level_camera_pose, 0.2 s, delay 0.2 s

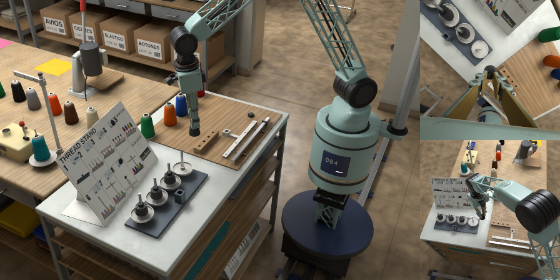R -63 931 1430, 9 100 3, -22 -1 98, 19. Camera 1155, 0 58 81, 100 0 0
R484733607509600503478499598019

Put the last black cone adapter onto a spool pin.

R472733590508600503470500595000
